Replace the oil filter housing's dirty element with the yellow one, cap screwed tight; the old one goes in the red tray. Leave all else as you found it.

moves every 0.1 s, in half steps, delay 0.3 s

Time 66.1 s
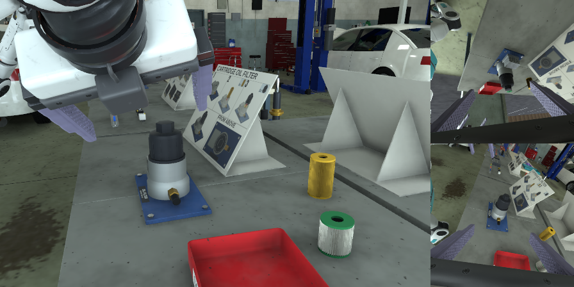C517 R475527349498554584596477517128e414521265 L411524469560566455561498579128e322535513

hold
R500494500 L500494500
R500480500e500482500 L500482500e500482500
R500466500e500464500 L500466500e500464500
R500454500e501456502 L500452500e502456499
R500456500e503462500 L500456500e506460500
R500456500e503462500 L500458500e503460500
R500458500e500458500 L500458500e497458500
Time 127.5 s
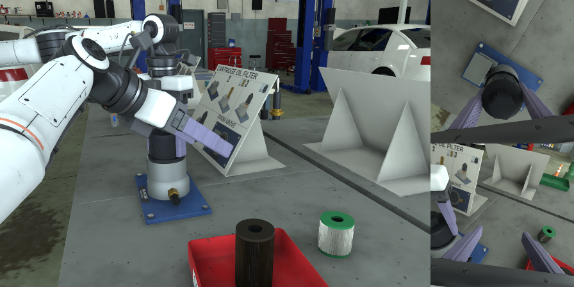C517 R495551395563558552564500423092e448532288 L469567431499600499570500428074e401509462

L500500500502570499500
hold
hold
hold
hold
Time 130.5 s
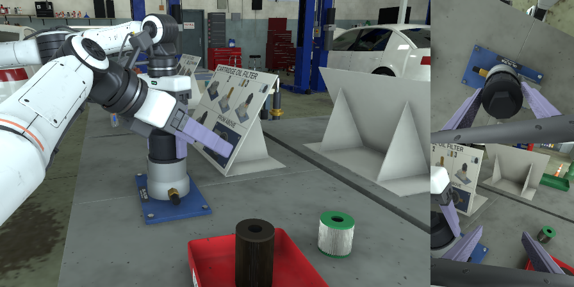C517 R495551395563558552564500423092e448533288 L469567431500600500421500561088e401510462

L500500500500502500490
L500500500500508500490
L500500500500544500500
L500500500498584501500
L500500500498602501500
L500500500498606501500
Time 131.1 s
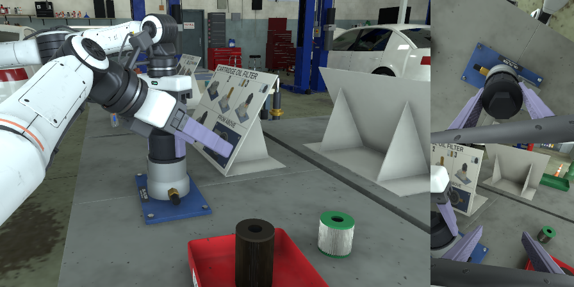C517 R495551395563558552564500423092e448533288 L469567431500600500420500560075e401510462

L500500500500606503500
L500500500500606503500
L500500500501604502500
L500500500501604502500
L500500500501606502500
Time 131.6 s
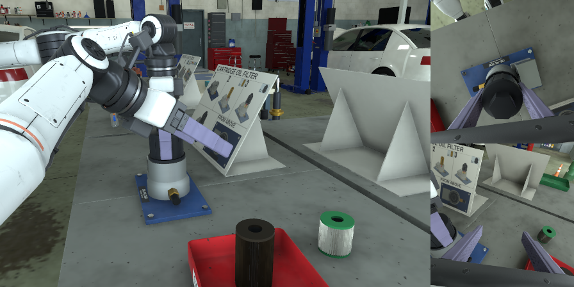C517 R494550395563558552564500423092e448533288 L469567431501600500508500600075e401509462

L500500500501606502500
L500500500501606502500
L500500500501606502500
L500500500501604502500
L500500500503604500500
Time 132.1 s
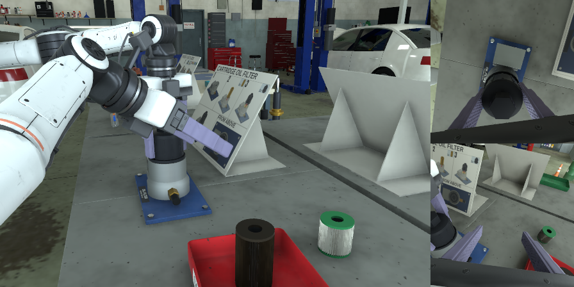C517 R494550395563558552564500423092e448533288 L469567431501600499583500555075e401509463

L500500500503606500500
L500500500503604500500
L500500500503590500500
L500500500503574500500
L500500500503560500500
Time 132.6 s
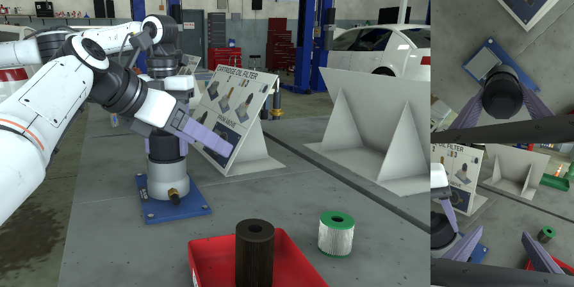C517 R495551395563558552564500423092e448533288 L469567431500600499587499451075e401509462

L500500500502548499500
L500500500500534500500
hold
hold
hold
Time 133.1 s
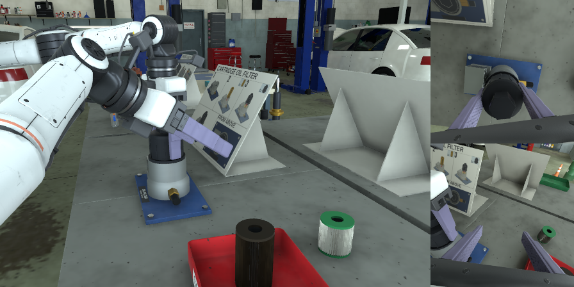C517 R495551395563558552564500423092e448533288 L469567431500600500552500415075e401509462

hold
L496500498
hold
hold
L496500498501516502521
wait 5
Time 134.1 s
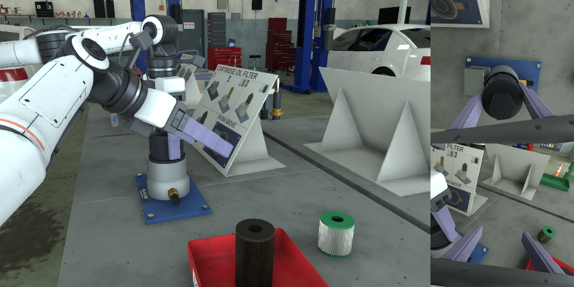C517 R495551395563558552564500423092e448533288 L469567431500600500550500413079e401509462

L500494500500502500500
L500468500
L500438500
L500418500
L501412504500498497500
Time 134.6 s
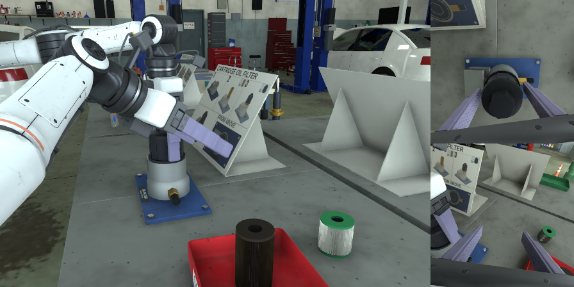C517 R495551395563558552564500423092e448533288 L468566430500600500545500411096e401507461

L504418520503488485500
L511432541506478471500
L514454556506470461500
L518472561506466455500e453500590
L518482564504466452500e449512588
